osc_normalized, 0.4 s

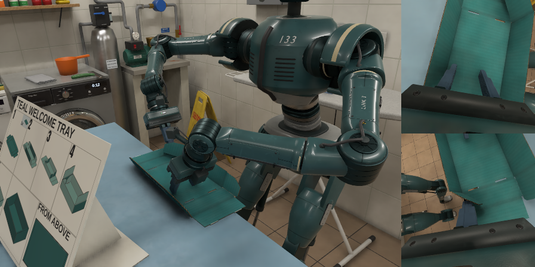R 385 -157 32, 5 56 -83, 99 -11 -1, 0. L 466 34 17, 0 -52 -86, -100 1 0, 50. Base. Camera 829 644 477, -52 -75 -41, -81 59 -4

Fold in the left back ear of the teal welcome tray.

[0.089, 0.244, 0.038, 0.000, 0.000, 0.000, 1.00, 0.000, 0.000, 0.000, 0.000, 0.000, 0.000, 0.08, 0.000, 0.000, 0.000]
